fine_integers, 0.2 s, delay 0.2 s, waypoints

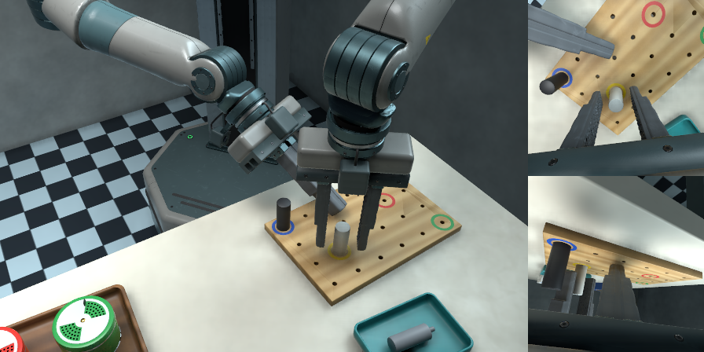R 596 447 29, 21 80 -56, -97 26 0, 0. L 664 474 41, 0 0 -100, -26 97 0, 44. Camera 1134 547 574, -69 -27 -67, -36 93 -1
59559,44700,2860,-13819,17961,7299,0,66361,47410,4057,4051,-31126,46,4356

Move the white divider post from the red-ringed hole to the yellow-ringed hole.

59499,44204,7510,-13886,18079,7214,1195,66457,47461,8920,4063,-31178,8,4356
